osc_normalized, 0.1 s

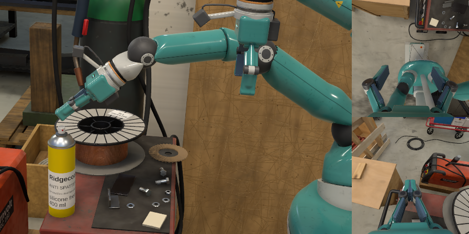R 791 -54 264, 75 15 -64, 19 -98 0, 0. L 414 146 433, 0 0 -100, 0 -100 0, 96. Camera 557 1085 745, -2 -92 -38, -100 -1 8

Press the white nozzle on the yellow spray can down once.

[-0.001, 0.002, -0.028, 0.000, 0.000, 0.000, 1.00, 0.000, 0.000, 0.000, 0.000, 0.000, 0.000, -1.00]
